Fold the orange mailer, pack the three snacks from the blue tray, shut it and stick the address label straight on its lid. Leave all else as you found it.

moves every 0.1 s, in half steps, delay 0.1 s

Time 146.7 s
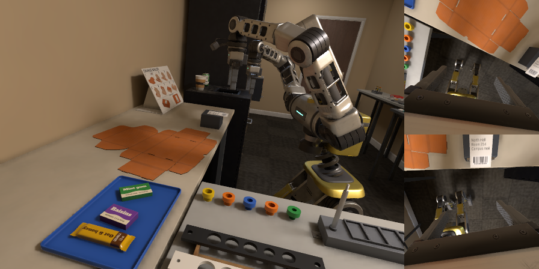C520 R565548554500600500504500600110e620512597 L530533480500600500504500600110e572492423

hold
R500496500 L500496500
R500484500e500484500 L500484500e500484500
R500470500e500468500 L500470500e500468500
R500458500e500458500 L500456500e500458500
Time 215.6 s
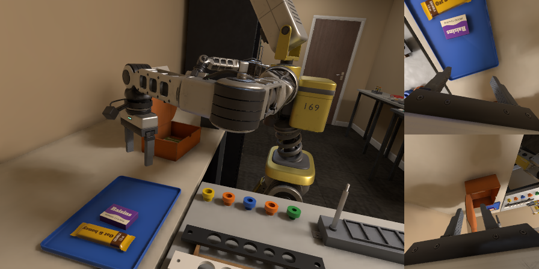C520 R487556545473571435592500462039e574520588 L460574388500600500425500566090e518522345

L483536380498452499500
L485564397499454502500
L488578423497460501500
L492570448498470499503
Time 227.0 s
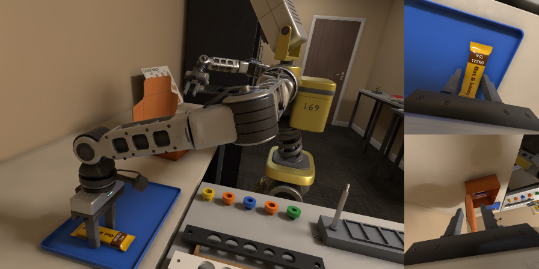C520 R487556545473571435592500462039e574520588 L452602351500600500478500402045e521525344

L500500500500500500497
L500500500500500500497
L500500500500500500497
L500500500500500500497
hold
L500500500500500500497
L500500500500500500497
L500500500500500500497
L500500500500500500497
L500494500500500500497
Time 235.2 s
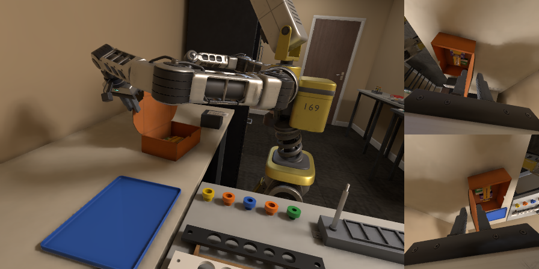C520 R473560528479582447592498461022e553516579 L444560458524582552408502539022e483520380

R490524470 L512524526
R497510482
L507512516
R494510482498500499500
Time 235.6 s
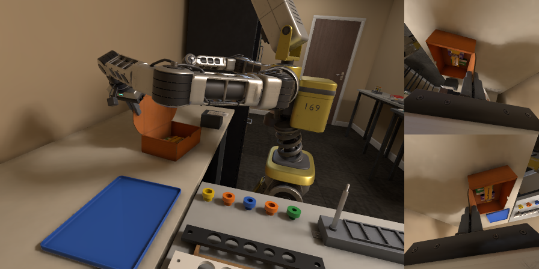C520 R472562526478583448592499460002e552517579 L444562460522582552407501538002e483521380

R497510482498508499500 L510512515501494498500
R500510481497520501500 L512512514500482500500
R503510479499538502500 L516512512500464500500e519494465
R506510475500552500500 L521512512500448500500e528486454
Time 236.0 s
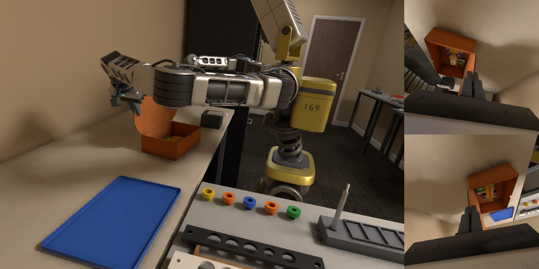C520 R473562526473583451587499450002e554516580 L445562460516582554404500528002e484521378

R507512474500562500500e519464504 L525512513499438497500e529488456
R508512472499566497500e506454494 L525512513499434497500
R506510471499566497500e492454486 L526512515499434497500
R505512473499566497500e476466478 L525512517498436496500
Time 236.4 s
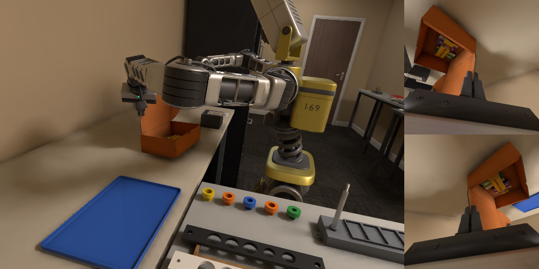C520 R476562523451582472550500413002e559506581 L449562460485582555403500474002e492517367

R502512473499568497500e460484474 L523512516498436496500
R499510474499568497500e446492465 L522512518498434496500
R496510476499570497500 L519512519498430496500
R495510478499572497500 L518510520498428496500
